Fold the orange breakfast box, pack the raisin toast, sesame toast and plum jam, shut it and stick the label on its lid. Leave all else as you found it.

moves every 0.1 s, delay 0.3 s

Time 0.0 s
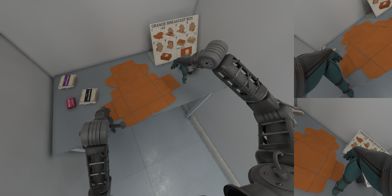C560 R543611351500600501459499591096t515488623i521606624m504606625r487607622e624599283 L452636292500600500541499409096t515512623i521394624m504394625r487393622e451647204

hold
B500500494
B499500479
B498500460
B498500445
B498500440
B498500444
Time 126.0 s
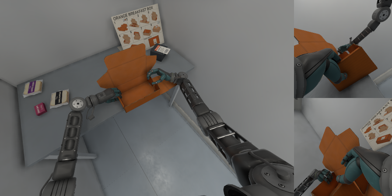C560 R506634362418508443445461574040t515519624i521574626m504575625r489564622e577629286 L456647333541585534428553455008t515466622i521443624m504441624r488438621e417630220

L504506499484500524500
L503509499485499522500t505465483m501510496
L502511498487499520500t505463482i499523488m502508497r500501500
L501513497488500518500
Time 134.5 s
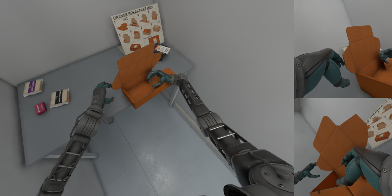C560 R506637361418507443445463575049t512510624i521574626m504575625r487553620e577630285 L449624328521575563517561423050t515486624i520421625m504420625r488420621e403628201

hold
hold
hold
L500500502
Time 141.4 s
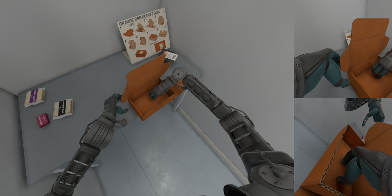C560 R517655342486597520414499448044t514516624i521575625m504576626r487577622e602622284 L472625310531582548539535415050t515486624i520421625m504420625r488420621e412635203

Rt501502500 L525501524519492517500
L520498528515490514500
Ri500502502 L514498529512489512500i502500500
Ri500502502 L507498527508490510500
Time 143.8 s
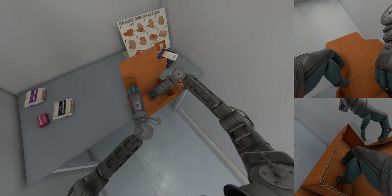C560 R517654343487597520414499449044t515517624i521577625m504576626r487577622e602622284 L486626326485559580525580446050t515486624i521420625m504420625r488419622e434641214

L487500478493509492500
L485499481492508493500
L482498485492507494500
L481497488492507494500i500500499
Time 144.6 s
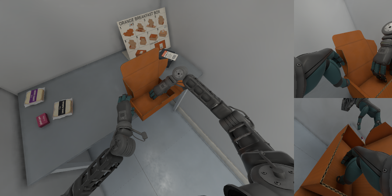C560 R517654342486597520414498448044t515517624i521576626m504576626r487577622e602622284 L477625312513573567525563426049t515486624i521421625m504421625r488420622e415637201

hold
hold
hold
hold
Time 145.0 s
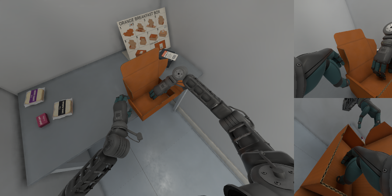C560 R517654343486597520414498448044t515517624i521576626m504576626r487577622e602622284 L476625311514575565525561425050t515486624i521421625m504421625r488420622e413636201

L499501498
hold
hold
Ri501504501
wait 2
R502490499496504495500 L503498488494509504500e481486504
R505466500491508492500i500504500 L506497478487518508500
R504444502489510492500i500500499 L507495474484523511500
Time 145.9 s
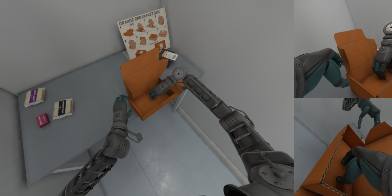C560 R517654343486597520414498448044t515517624i521576626m504576626r487577622e602622284 L476625311514575565525561425050t515486624i521421625m504421625r488420622e413637201

R508440504489511494500i500497499 L510496479484524511500
R520453507489516499500i500497500 L516498489484524512500
R530470510490523503500 L520500500485523514500
R538488513493527507500 L525501516488523515500
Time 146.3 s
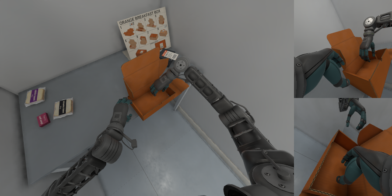C560 R520637343496600507409500459045t515517624i521578625m504577626r487577622e600616290 L479624301518587546495547412050t515486624i521421625m504421625r488420622e401626205

R541498515496528509500 L528501528489523516500
R542505515497529510500 L530502535490523517500
R540505514497529510500 L530503536490522518500
R540505514497528510500 L530504536491522518500
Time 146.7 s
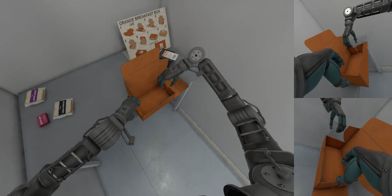C560 R533629347489599499401489493044t515517624i521577626m504577626r487577622e611614284 L488625305510596524459526413050t515486624i521421625m504421625r488420622e402614223

R541505514497528509500 L529503533492521516500
R541505514497529509500 L519501521495514510500
R538505512497527509500 L508501508
R524504507498517506500
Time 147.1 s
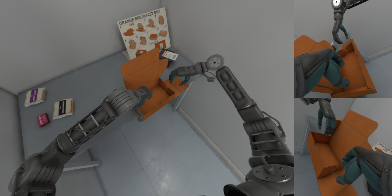C560 R549631353475597501409476532044t515517624i521577626m504577626r487577622e623615271 L499627319491599511430502428050t515486624i521421625m504421625r488420622e416602244

L498501499500500500500
hold
hold
R499501500500500500500
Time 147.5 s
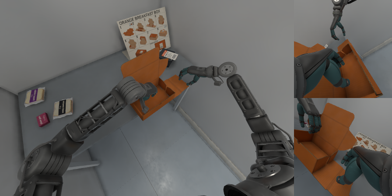C560 R559632356467594506422470555044t515517624i521577626m504577626r487577622e626617262 L501627321488599510427498432050t515486624i521421625m504421625r488420622e419600247

hold
hold
R500500500 L501500501
L501501501
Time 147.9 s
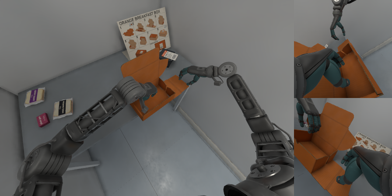C560 R559632357468594506422470555044t515517624i521577626m504577626r487577622e626618262 L501627321488599510427498432050t515486624i521421625m504421625r488420622e419600247

hold
hold
hold
R504512493502512502500t500494500i500506500m500506500r500506500e499514476 L499524501
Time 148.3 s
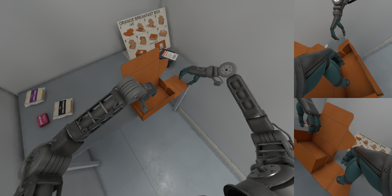C560 R559632356468594506422470555044t515517624i521577626m504577626r487577622e626618262 L501627321488599510427498432050t515486624i521421625m504421625r488420622e419600247

R507524486504523504500t500484500i500516500m500516500r500516500e498526451 L497548503500499500500
R510533479505530505500e493532436 L496564501
R510532479507530505500e484531436 L497560500
R510531481510528505500e471532431 L498545503
R510532480513526505500e458532427 L498530503
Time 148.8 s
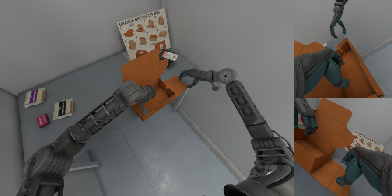C560 R561638353466593516436465568065t515507625i521587626m504587626r487588622e625626247 L501639322488599509427498431050t515486624i521421625m504421625r488420622e420606244

R509533475518522503500e453524425 L499519501
R509533472523519502500e458511428 L499517498
R511531472526516500500 L499513498
R512530474525515500500 Li501498501
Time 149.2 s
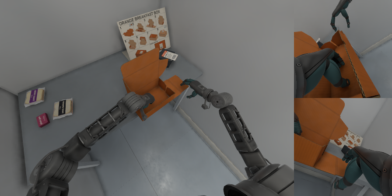C560 R565650346470586542468450581076t515501624i521592626m504592626r487593622e610638218 L500655323488599510427498431050t515486624i521421625m504421625r488420622e421612241

R508519483517509500500 Li501497501
R503507493 Li501496502
R501499500 Li502496502
Li502495502
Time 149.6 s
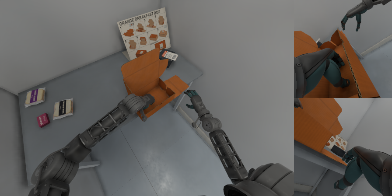C560 R569662337482566573485425565076t515501624i521592626m504592626r487593622e603635199 L501656323490599511427500432049t515486624i520423624m504421625r488420622e421612241

hold
Li502493501
L498513497i502492501
R501500498
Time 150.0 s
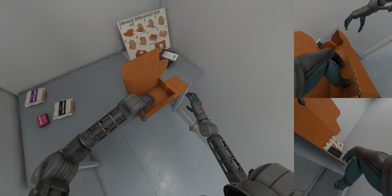C560 R570662337483564575486423562076t515501624i521592626m504592626r487593622e604635199 L501656323490599512427501432048t515486624i521424625m504421625r488420622e421612241

R502500497 Li501491501
Li501490501
hold
Li501489501
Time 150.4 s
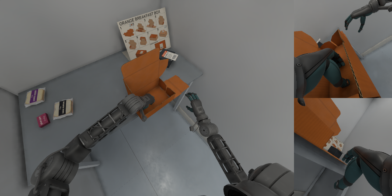C560 R570662336483564575486423563076t515501624i521592626m504592626r487593622e604635199 L501656323491599512427501432048t515486624i521424625m504421625r488420622e421613241

hold
R499509500502501501500 Li501488501
R496530502509501502500
R490543507513501503500 Lt501500501i502487501
R481536516513500502500 Li502487501
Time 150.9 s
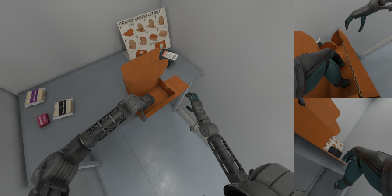C560 R570663336483563575486423562076t515501624i521592626m504592626r487593622e605635199 L501656323491599512427501432048t515486624i521424625m504421625r488420622e421613241

R474517523509500502500
R477498520506500501500 Li502486500
R487484511502500500500
R496474502496500499500 Lt500502500i501486500
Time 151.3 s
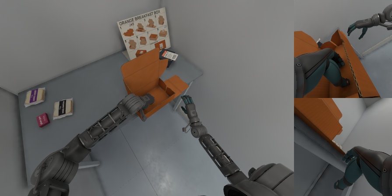C560 R563676343481549585489413548076t515501624i521592626m504592626r487593622e605640212 L501656323490599512427501432048t515485625i521423625m504421625r488420622e421612241

R499467498491498498500 Li501486501
R498464496487495497500m500502500
R498464496485490495500 Lt500503500i502486501
R499467495483484493500i500504499 Lt500502499i502487500
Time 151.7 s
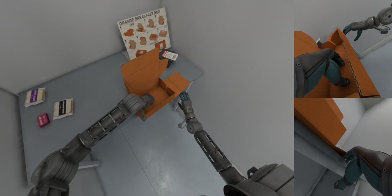C560 R559667345481553583488415551075t515501624i521591626m504592626r487593622e600641210 L500656323490599511427500432048t515484625i521422625m504421625r488420622e421612241

R499470495481481493500
R498474496479480493500i500505499e546481531
R496477497477481494500e544479540 Li503489500
R495480498476482494500e542475548
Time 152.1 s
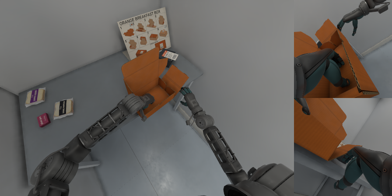C560 R558655343472571564471430565076t515501624i521591626m504593626r487593622e609637211 L500656323490599512427501431051t515486624i520420625m504421625r488420622e420612241

R496482499476484495500e538471554
R497485501476484495500e531469557
R497487503476483496500i501501500 Lt500499501i503489501
R497487505476482497500
